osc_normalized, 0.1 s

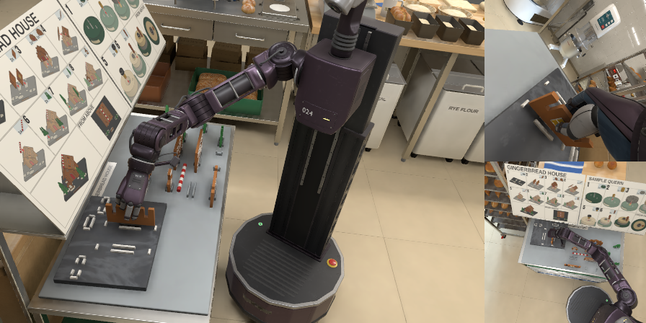R 660 -246 79, 12 -23 -97, 86 51 -1, 4, tips 13 31 105, 20 48 105, 5 48 105, -8 35 47, -18 35 43. Base. Camera 1152 295 855, -69 -35 -63, -53 84 11

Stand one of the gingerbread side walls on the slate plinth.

[-0.003, -0.006, -0.018, -0.006, 0.012, 0.001, 1.00, 0.000, 0.000, 0.000, 0.000, 0.000, 0.000, 0.000, 0.000, 0.000, 0.000, 0.000, 0.000, 0.000, 0.000, 0.000, 0.000, 0.000, 0.000]
